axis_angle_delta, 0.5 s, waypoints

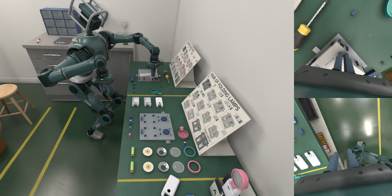R 330 -409 120, 0 1 -100, -98 -19 -1, 29. L 556 25 56, 0 0 -100, -63 -78 0, 8. Base. Camera 761 -1130 695, -17 78 -61, 97 24 4

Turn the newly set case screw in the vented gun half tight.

right position: 0.0 0.0 0.0
left position: 0.0 0.0 0.0; rotation: 0.00 0.00 1.00 1.0; gripper: 2.3
base: 0.0 0.0 0.0
